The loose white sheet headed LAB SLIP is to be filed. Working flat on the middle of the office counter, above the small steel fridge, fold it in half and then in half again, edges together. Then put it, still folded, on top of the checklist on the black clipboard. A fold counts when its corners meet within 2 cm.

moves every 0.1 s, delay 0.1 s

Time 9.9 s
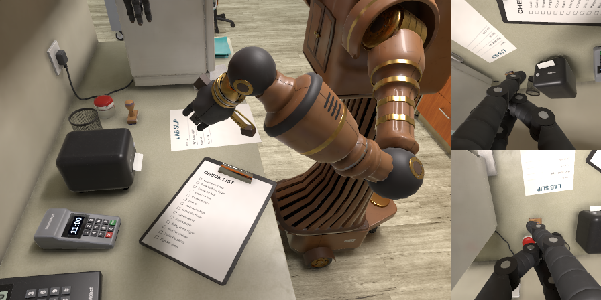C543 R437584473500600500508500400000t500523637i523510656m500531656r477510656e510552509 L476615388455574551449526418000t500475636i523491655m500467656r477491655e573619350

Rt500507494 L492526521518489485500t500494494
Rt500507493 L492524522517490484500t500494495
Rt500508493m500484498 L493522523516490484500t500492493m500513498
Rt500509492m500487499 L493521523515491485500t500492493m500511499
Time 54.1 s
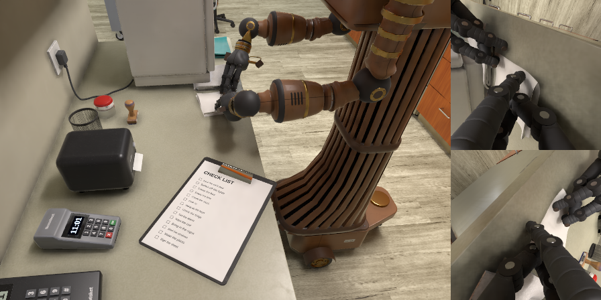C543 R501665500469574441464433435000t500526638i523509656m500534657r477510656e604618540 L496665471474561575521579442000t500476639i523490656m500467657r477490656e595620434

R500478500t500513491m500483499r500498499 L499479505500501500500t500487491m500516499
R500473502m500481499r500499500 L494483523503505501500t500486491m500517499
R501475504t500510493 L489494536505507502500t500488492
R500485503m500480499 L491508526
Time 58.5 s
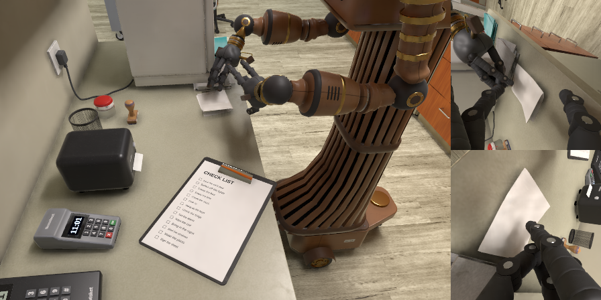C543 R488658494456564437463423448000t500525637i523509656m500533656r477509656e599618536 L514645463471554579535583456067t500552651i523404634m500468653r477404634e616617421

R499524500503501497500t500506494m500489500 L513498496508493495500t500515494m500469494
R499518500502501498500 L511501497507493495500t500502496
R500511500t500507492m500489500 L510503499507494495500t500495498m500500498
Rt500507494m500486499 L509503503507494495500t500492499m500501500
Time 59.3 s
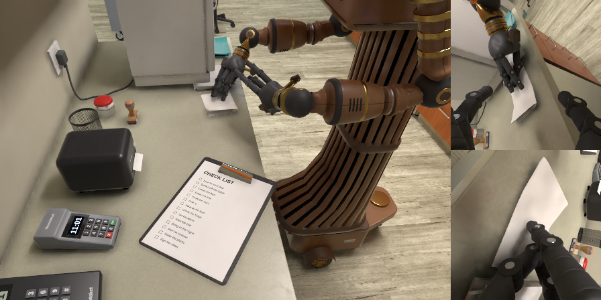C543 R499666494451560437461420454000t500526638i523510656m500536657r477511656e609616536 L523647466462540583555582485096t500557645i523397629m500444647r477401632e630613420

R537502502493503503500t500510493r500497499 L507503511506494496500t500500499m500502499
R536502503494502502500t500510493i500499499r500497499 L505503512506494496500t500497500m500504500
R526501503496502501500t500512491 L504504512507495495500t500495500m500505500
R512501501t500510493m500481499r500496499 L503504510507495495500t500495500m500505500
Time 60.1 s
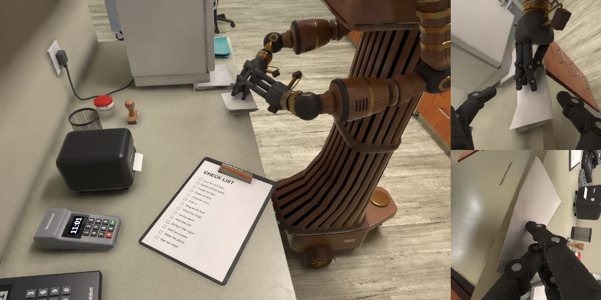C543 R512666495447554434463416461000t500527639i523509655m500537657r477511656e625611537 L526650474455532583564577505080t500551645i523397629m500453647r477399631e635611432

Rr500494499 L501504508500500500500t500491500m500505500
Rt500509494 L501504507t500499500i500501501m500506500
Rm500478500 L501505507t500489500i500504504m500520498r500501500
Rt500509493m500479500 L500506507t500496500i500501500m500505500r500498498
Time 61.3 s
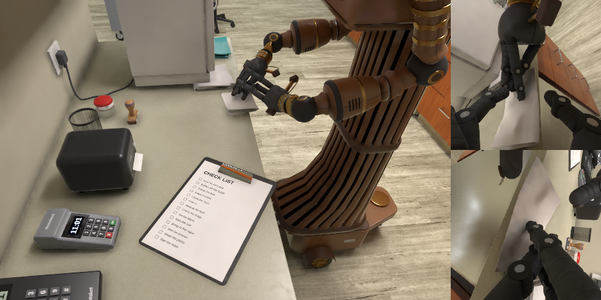C543 R511666495447554434463416461000t500525641i523509656m500539658r477510656e625611537 L525659481455532583564577505046t500533645i523398629m500470647r477399631e633611441

Lt500489498i500506505m500519495r500503502
Lt500499500i500499500m500499500r500497497
Rr500492498 Lt500500501m500494502r500496496
L501506494500500504500t500503501r500494495
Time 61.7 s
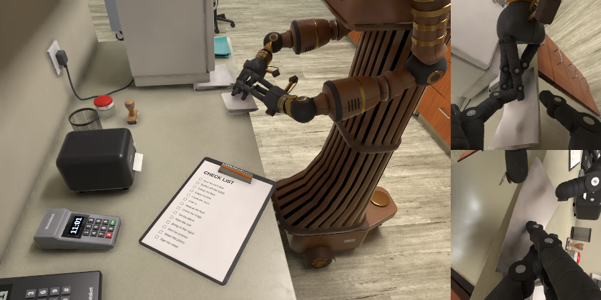C543 R511666495447554434463416461000t500525641i523509656m500539658r477510656e625611537 L525659481454532583563577505037t500529645i523398630m500474646r477401632e633611441

L502515483500500509500t500500501m500497501r500497498
L502518478499500512500t500499500r500496496
L500514481498500514500t500499500m500502500r500498498
L496508486499499511500t500498499m500503499
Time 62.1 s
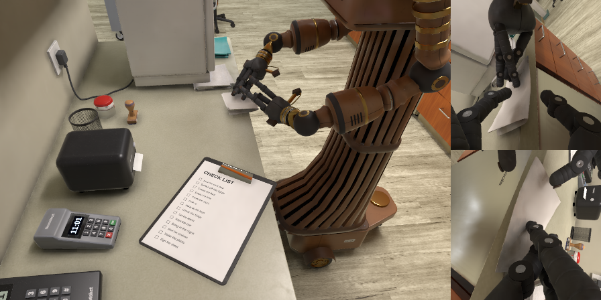C543 R511666495447554434463416461000t500525641i523509656m500539658r477509655e624611537 L526665473449524583548588504038t500529645i523397629m500474647r477398629e632613432

L491504491499499507500t500495499i500503502m500509498r500502502
L490501494499500504500t500495500i500500499m500504500r500499500
L492500496500500503500i500499499
L495500497500500502500t500499500i500498499m500501500
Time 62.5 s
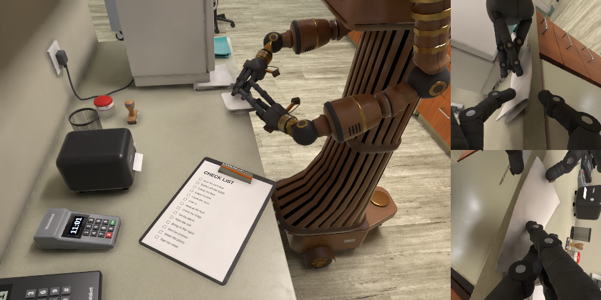C543 R511666495447554434463416461000t500525641i523509656m500539658r477509656e625611537 L522666470448521583542590504029t500525645i523398629m500478647r477398629e629614429

Lt500496499i500501501m500508498r500502501
Lt500498500i500501501m500504499r500500499
Lt500495499i500504504m500507498r500501501
Lt500501501i500499499m500499501r500497497
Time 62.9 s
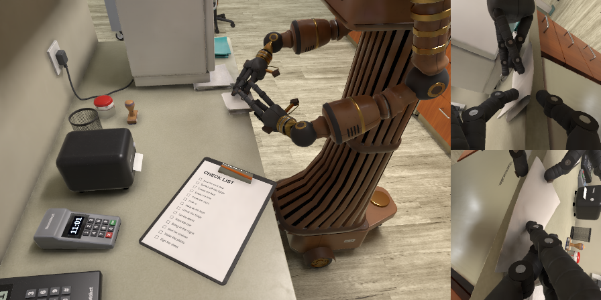C543 R511666495447554434463416461000t500525641i523509656m500539658r477510656e625611537 L522666470448521583542591504020t500522644i523399631m500484645r477401633e628614429

Rr500492497 L501500500t500497499i500501501m500504499r500497497
Lt500499501i500498498m500497502r500496497
Lt500497499i500499500m500503499r500497497
Rr500492498 Lt500498501i500498499m500499502r500496496
Lt500499500m500502500r500498498
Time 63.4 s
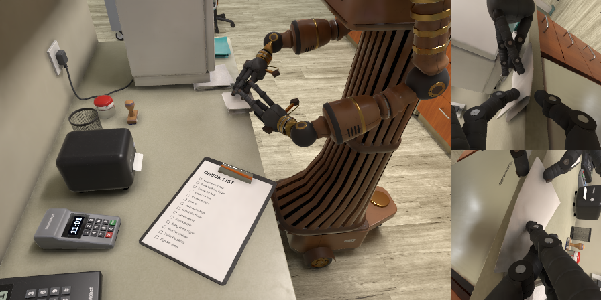C543 R511666495447554434463416461000t500525640i523509656m500539658r477509655e624611537 L522666470448521583542591504018t500520644i523398629m500485645r477399631e629614429

Lt500496499i500502502m500507498r500502502
Lt500499500i500500499m500502500r500499500
L501501500t500496499i500503502m500506498r500503502
Lt500498501i500500499m500498502r500499499
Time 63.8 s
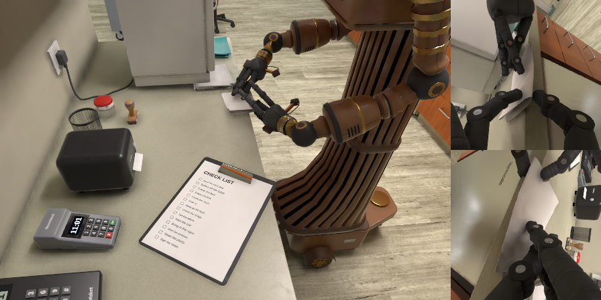C543 R511666495447554434463416461000t500525640i523509656m500539658r477509655e625611537 L522666470448521583542591504012t500518644i523400632m500488645r477399630e629614429

Lt500499500m500501500
L501500501t500496499i500497497m500506498r500498498
L501501501t500492497i500501500m500514494r500502502
L501501500t500491497i500504503m500514494r500506504
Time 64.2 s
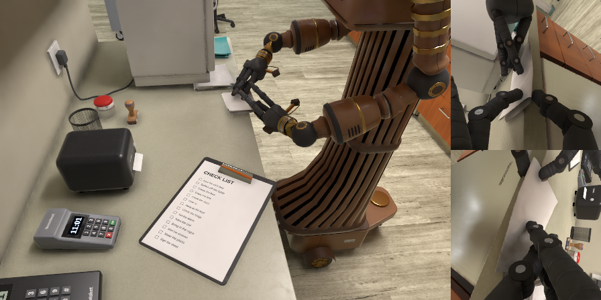C543 R511666495447554434463416461000t500525640i523509656m500539658r477509655e625611537 L523666470448521583542591504003t500514643i523404635m500493644r477402633e629614429

L501500500i500504503r500506505
Lt500493498i500503502r500506504
Li500501501m500509497r500507504
Lr500506504
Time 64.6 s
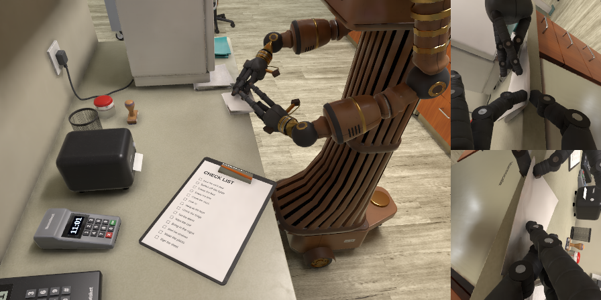C543 R511666495447554434463416461000t500525640i523509656m500539658r477509655e625611537 L523666471448521583542591504000t500512643i523411640m500495643r477408638e629614429

Rr500491498 Lm500509496r500504503
L499499499t500496499i500496497m500504498r500497499
L497499499500500499500t500502500i500496497m500494501r500490493
L496498500t500510501i500489492m500484502r500487490
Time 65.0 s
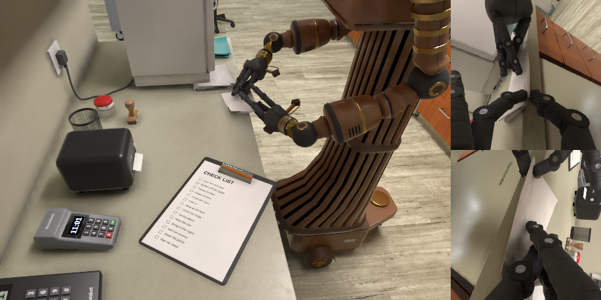C543 R511666495447554434463416461000t500525640i523509656m500539658r477509656e625611537 L523666470448521583542590504000t500512644i523410639m500495644r477411640e629614429

L497498500500500499500t500511501m500483502r500490492
L498499500t500510501m500487502
Rr500492498 Lt500505501m500495501r500496496
Lt500502500i500496497
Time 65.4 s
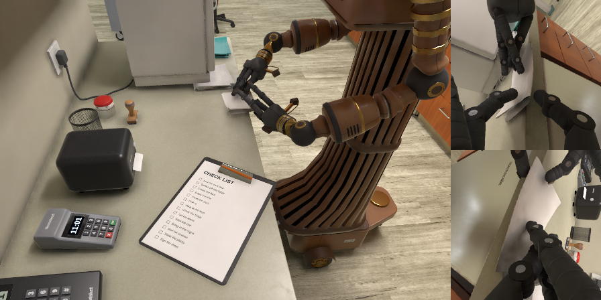C543 R511666495447554434463416461000t500525640i523509656m500539658r477509656e625611537 L522666470448522583544590504027t500523645i523402633m500478647r477399631e628614429

Li500496496r500498498
hold
Li500497497
L502499500t500502500m500498500
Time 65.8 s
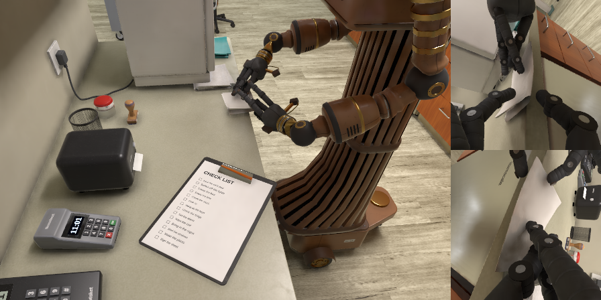C543 R511666495447554434463416461000t500525640i523509656m500539658r477509656e625611537 L522666470448522583544590504027t500523645i523399630m500479647r477397629e628614429

L509495498500500499500
Rr500492497 L514489496499500497500t500502500m500498500
L507476497495500493500
L495467499490500489500t500501500m500499500
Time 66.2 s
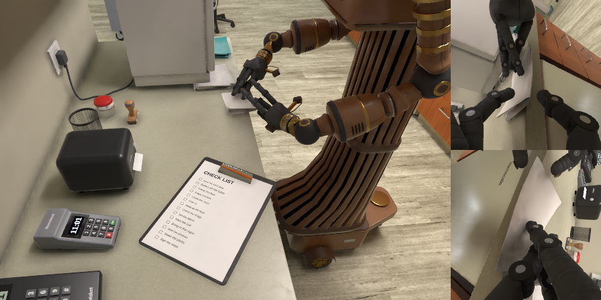C543 R512666495447554434463416461000t500525640i523509656m500539658r477509655e625611537 L526662469449525582547588502030t500525645i523398629m500477647r477397629e634612427

L481472500488500489500
Rr500493498 L469482500488499489500
L458490499488499490500
L453496498488500490500
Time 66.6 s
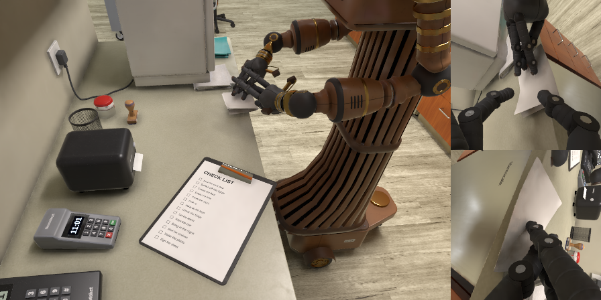C543 R511666495447554434463416461000t500525640i523509656m500539658r477509655e625611537 L513652469455550574562577486032t500525645i523397629m500476647r477397629e625615433

L455501499489500491500
L462504500491499493500
L478506501495499496500
L493508501
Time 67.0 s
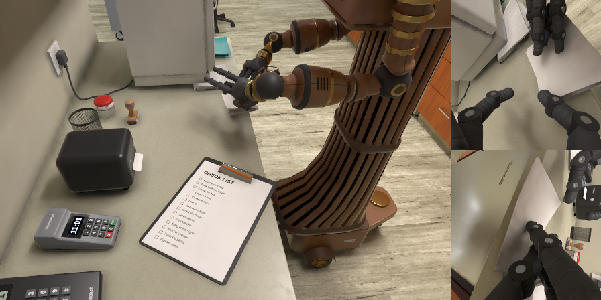C543 R511666495447554434463416461000t500525640i523509656m500539658r477509655e625611537 L498653469460563567569569477032t500525645i523397629m500476647r477397629e606619439

L500511500
L501513499
L500516499
L500516499
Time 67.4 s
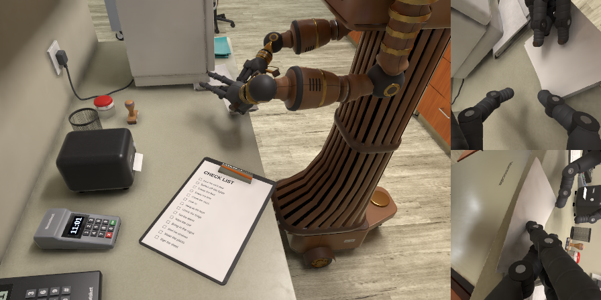C543 R511666495447554434463416461000t500525640i523509656m500539658r477509655e625611537 L497658468460563566570568477032t500525645i523397629m500476647r477397629e606619438

Rr500493499 L500509500
L501501500
L500491500t500503501
L500482500t500504501
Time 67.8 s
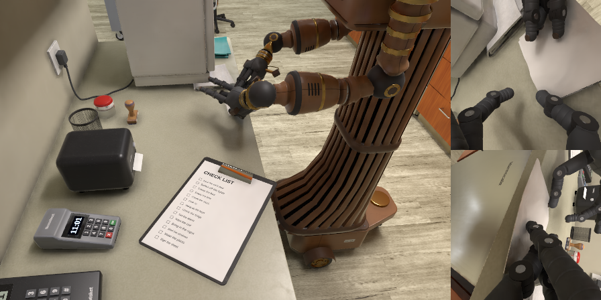C543 R512666495447554434463416461000t500525640i523509656m500539658r477509656e625611537 L498661468460563566570568477030t500524644i523397629m500476647r477397629e606619438

L500480500t500502501
Rr500493498 L502484501501500500500t500502500m500499500
Rr500494498 L508487503505500503500t500501500
L515490505509500505500t500502500m500498500
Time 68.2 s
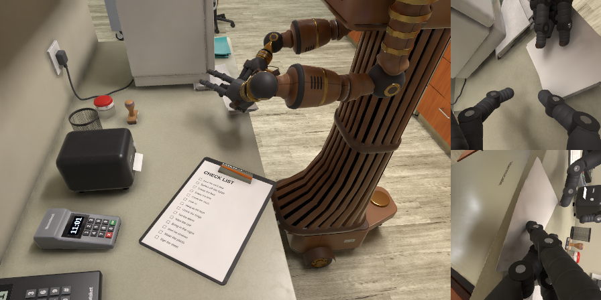C543 R512666495447554434463416461000t500525640i523509656m500539658r477509656e625611537 L498653469459562567569569478033t500526645i523397629m500476647r477397629e608619438

Rr500493498 L526493508511500506500
L531496510511500506500t500501500
Rr500492498 L521498507507500504500
L507499503503500501500
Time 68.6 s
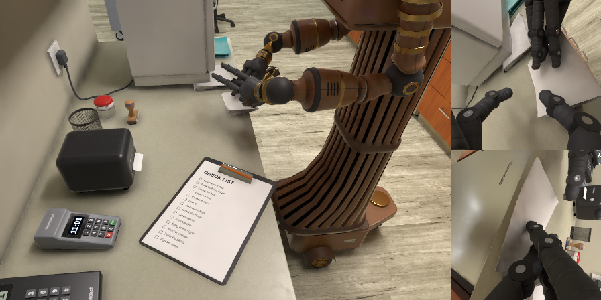C543 R512666495447554434463416461000t500525640i523509656m500539658r477509656e625611537 L509650472455548575563577489036t500527645i523397629m500474647r477397629e621616437

hold
Rr500493497
hold
L500500500
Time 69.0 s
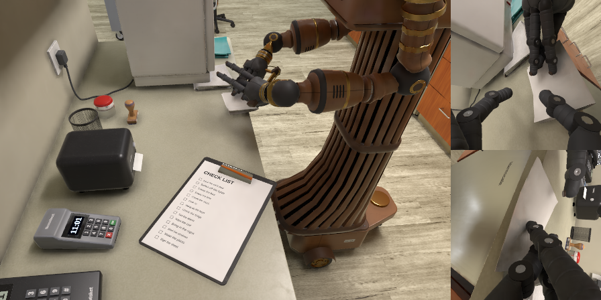C543 R511666495447554434463416461000t500525640i523509656m500539658r477509655e625611537 L510650473455547576563577490036t500528645i523397629m500474647r477397629e621616437

L500500501
Rr500493498
Rr500492498
hold
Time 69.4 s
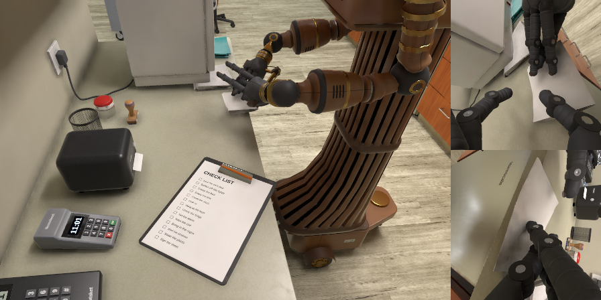C543 R511666495447554434463416461000t500525640i523509656m500539658r477509655e625611537 L510650473455547576563577490036t500528645i523397629m500474647r477397629e621616437

Rr500492499
hold
L500500501t500501500
L515503506504500503500
L534507513510500506500
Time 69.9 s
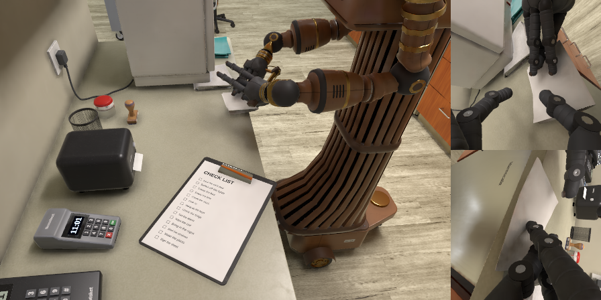C543 R511666495447554434463416461000t500525640i523509656m500539658r477509656e625611537 L514651475454542578561579494037t500528645i523397629m500474647r477397629e624615438

L537512515512500507500
L526516513511500508500
L513523510507500507500
Rr500493497 L504531509503500505500t500498500m500502500
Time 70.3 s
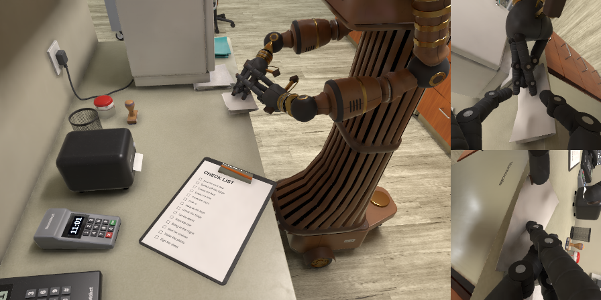C543 R512666495447554434463416461000t500525640i523509656m500539658r477509656e625611537 L524659480450526583552585505037t500528645i523397629m500474647r477397629e633612439

L499527506500500503500t500497499i500501501m500505499r500501501
L496516503499500502500t500499500i500500501m500501500r500500501
L491508500t500499500m500502500
Rr500492498 L484504499t500495499i500502502m500507498r500502502
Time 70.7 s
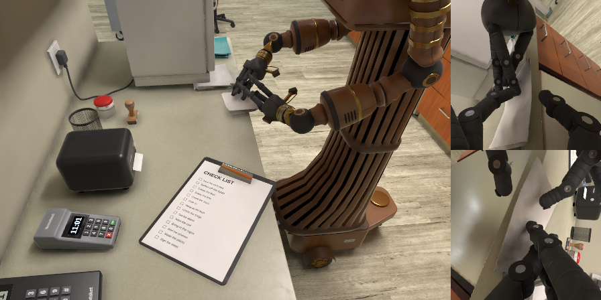C543 R511666495447554434463416461000t500525640i523509656m500539658r477509655e625611537 L522666481449525582550587505033t500527645i523397629m500476647r477397629e628613440

L485503499t500496500i500501500m500505500r500501500
L493503499t500496500i500499499m500504500
Lt500496501m500503501
L501501500t500496500m500504500
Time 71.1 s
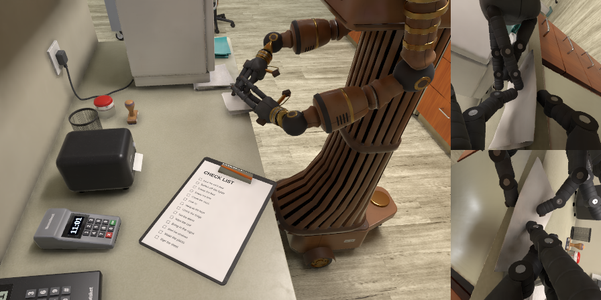C543 R512666495447554434463416461000t500525640i523509656m500539658r477509655e625611537 L518667481449525583550587504022t500522645i523400631m500482646r477402633e625615439

L502501500t500496500m500504500
Lt500495500m500505500
L501501500t500495500m500504500
Rr500493499 Lt500495500m500504500
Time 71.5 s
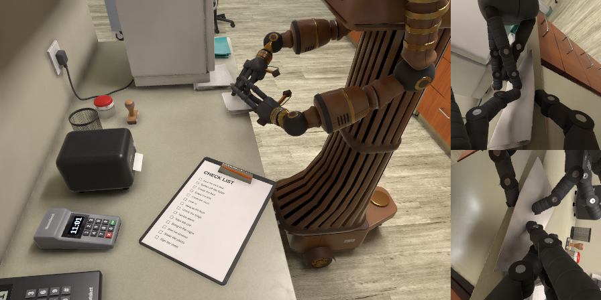C543 R511666495447554434463416461000t500525640i523509656m500539658r477509655e625611537 L519667481449525582550587504013t500518645i523399631m500487646r477402633e625615439

L502500501t500495500m500505500
Lt500495500
Rr500492498 L501499500t500495500m500505500
Rr500493498 Lt500495500m500505500
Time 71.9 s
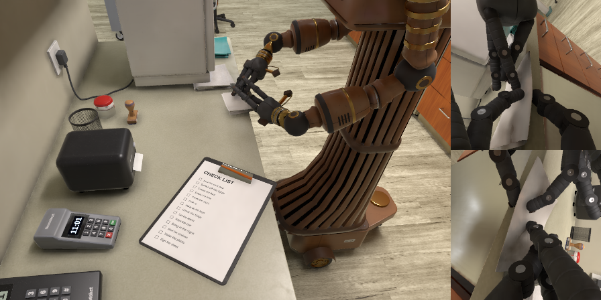C543 R512666495447554434463416461000t500525640i523509656m500539658r477509656e625611537 L520667481449525582550587504003t500512645i523399631m500492647r477402633e626615439

Lt500495500m500505500
Lt500495500m500506500
Lt500494500m500506500
Rr500493498 Lt500498499m500503499
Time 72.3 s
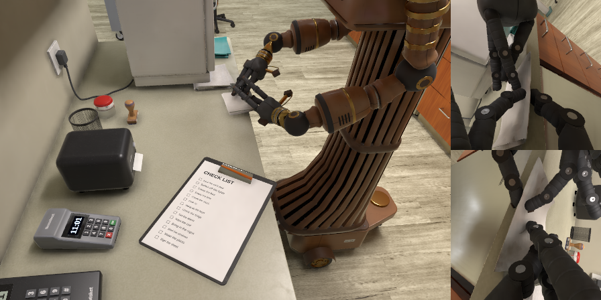C543 R511666495447554434463416461000t500525640i523509656m500539658r477509656e625611537 L520667481449525582550587504000t500510646i523399631m500493649r477402633e626614439

Lt500493497i500499499m500511495r500496497
Rr500493497 Lt500488495i500502502m500517492r500499499
Lt500485493i500506505m500521489r500503503
R500494500 Li500507506r500507505
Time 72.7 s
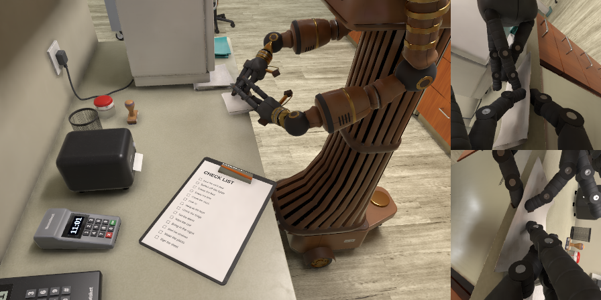C543 R511666495447554434463416461000t500525640i523509656m500539658r477508655e625611537 L519667481449525582550587504000t500510646i523403634m500493648r477402634e626614439

R501483502 Li500508506r500506505
R502475509501501500500r500498500 Lm500521490r500507505
R504474517502503500500r500504502 Lt500486494i500504502r500507504
R509475526503505500500r500506502 L500490498500500499500r500505503
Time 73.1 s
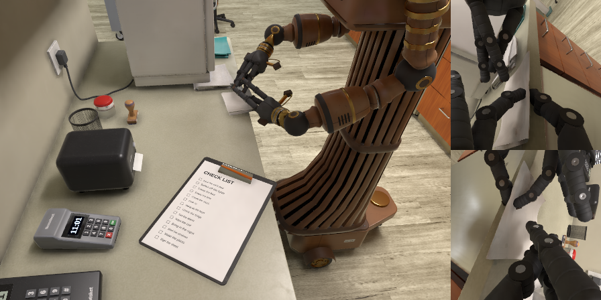C543 R513656501445556437461417460000t500525640i523509656m500539658r477506654e628609539 L519667481449525582550586504000t500510646i523413641m500493648r477412640e626615439

R515477532503505500500 L499477495500500498500r500505503
R521479536503504500500t500509494m500481499 L498469493500500498500i500497498r500507504
R524481536t500508494m500482499 L498467493501500498500r500506503
R518487524500501501500t500508495m500482498 L498467493501500498500
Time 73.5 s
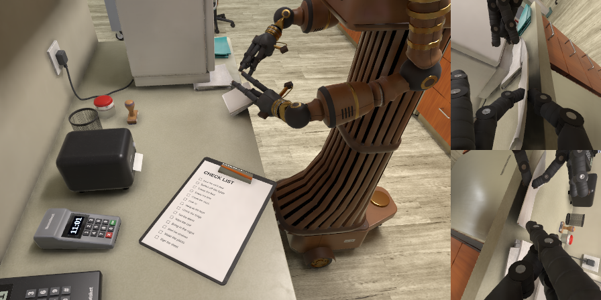C543 R521648514443558442459418459000t500525641i523509656m500540657r477509655e639602560 L519655478450526583553585505000t500510646i523415642m500493648r477417643e629613438

R507495509m500473496 L498468494500500498500r500503501
Rt500508495 L497468493500500498500i500497498r500504502
R499500499 L497469491501500498500
Rt500505495m500475496 L499478494
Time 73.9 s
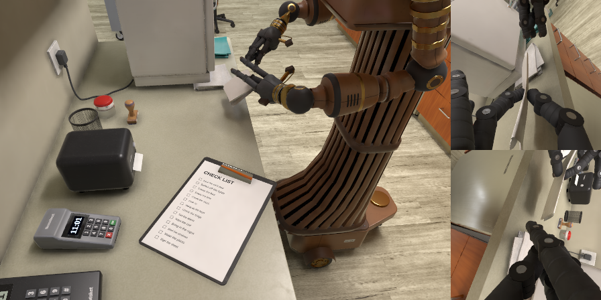C543 R523647517442557442459418460000t500527639i523509656m500535656r477509655e640600565 L517641475451528582555583505000t500510646i523414642m500493648r477421645e631613435

Rm500478498
Rm500476497
Rt500506493m500481499
Rm500483499
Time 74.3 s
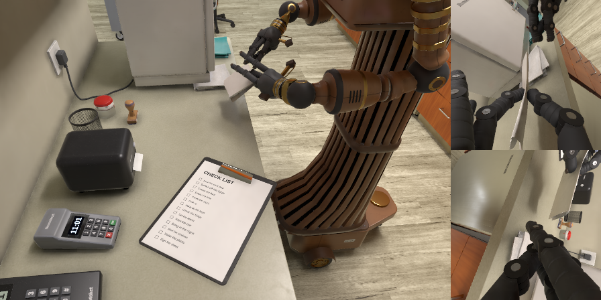C543 R523647517442557442459418460000t500525640i523509656m500533656r477509655e640600565 L518639475451528583555583505000t500510646i523414642m500493648r477422645e631613434

Rt500507491m500483500
R500500499 L500499499
Rt500510489m500482499 L500499499
R500500500t500508491m500485500
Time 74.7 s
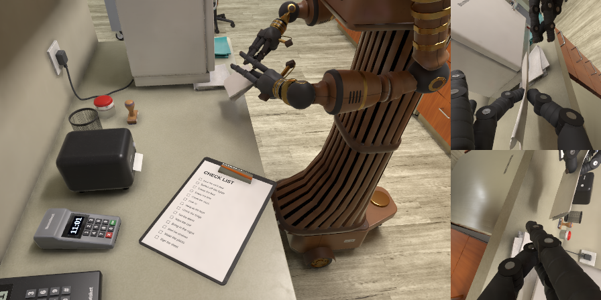C543 R523647517442557442459418460000t500522639i523509656m500532657r477509655e640600564 L517639474451528583555583505000t500510646i523414642m500493648r477422645e631613434

Rm500486500
Rt500508491m500486499
Rt500513487m500486499
Rt500512489m500492500 L499500496501500500500
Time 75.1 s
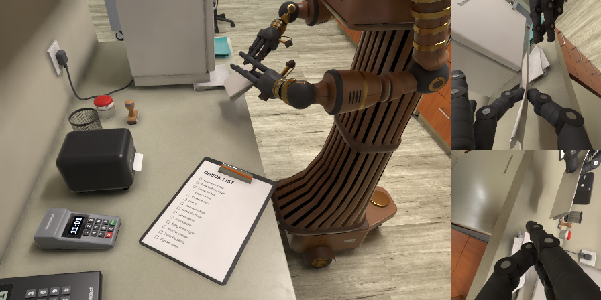C543 R523647517442557442459418460000t500519640i523509656m500533658r477509655e640600564 L517639474451528583555583505000t500510646i523414642m500493648r477422645e631613434

Rt500512490m500493499 L498500485503498501500
Rt500514488m500492499 L497501474505497503500
Rt500513490m500492499 L496501468507495503500
Rt500512491m500491498 L494500464506494502500
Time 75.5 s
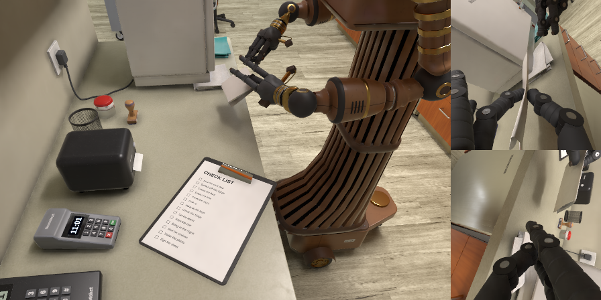C543 R523647517442557442459418460000t500519640i523509656m500534658r477509655e640600564 L515639463446519582552584515000t500510646i523414642m500493648r477422645e631612420

Rt500515488m500490498 L492501462505493501500
Rt500510492m500492498 L491501460505492501500
Rt500510492m500490498 L490500457504491500500
Rt500507495m500488498 L489500454503490499500
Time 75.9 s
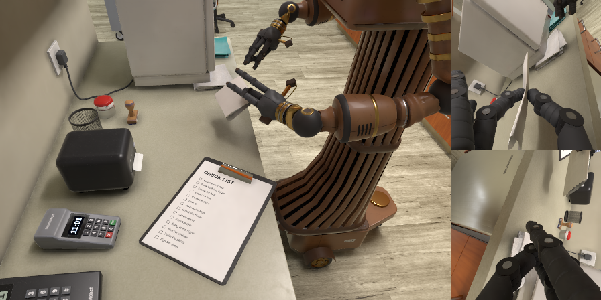C543 R523647517442557442459418460000t500524637i523509656m500532656r477509655e640600564 L511639444436514576550583526000t500510646i523414642m500493648r477422645e631608402

Rt500508494 L488500452503489499500
Rt500506495m500489499 L488500451502489498500
Rt500508493 L487500451501489497500
Rt500507493 L487499451501488497500
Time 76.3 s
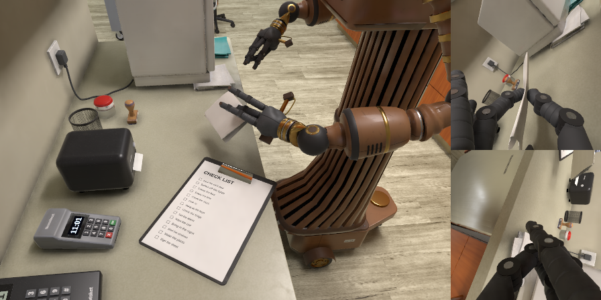C543 R523647517442557442459418460000t500525637i523509656m500533656r477509655e640600564 L505639425427515567548580535000t500510646i523413642m500493648r477422645e629601385

Rt500506494m500489500 L488499451500488497500
Rt500507493 L488500451499489497500
L488500450499489497500
Rt500506493m500487499 L488499450499488497500
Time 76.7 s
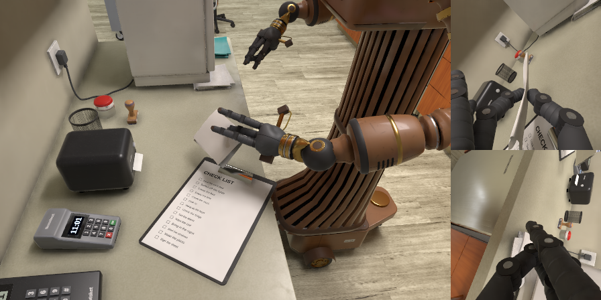C543 R523647517442557442459418460000t500524637i523509656m500533656r477509655e640600564 L499639402418519554546578542000t500510646i523413642m500493648r477422645e626592371

Rt500507493m500489500 L489499451498488496500
Rt500508493 L489500451497488496500
Rt500507494 L489499451497489496500
Rt500508493m500488499 L490499451497489496500
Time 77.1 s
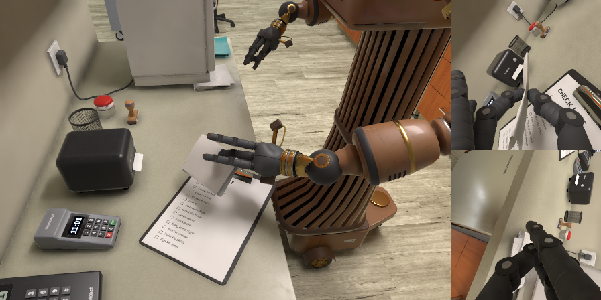C543 R523647517442557442459418460000t500523637i523509656m500533657r477509655e640600564 L494638377411527537543577547000t500510646i523413642m500493648r477422645e622583362

Rt500507494m500490499 L491499451497488496500
Rt500508493m500489498 L492499457498490496500
Rt500509493m500490499 L495499476499494498500
Rt500507494m500488499
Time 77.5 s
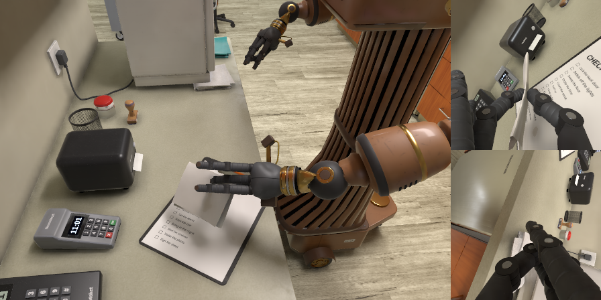C543 R523647516442557442459418460000t500524637i523509656m500532656r477509655e640600564 L491638362409532526541576550000t500510646i523413642m500493648r477422645e618577356

Rm500490500
Rt500508492 L501500501
Rt500508493
Rt500506494m500487499
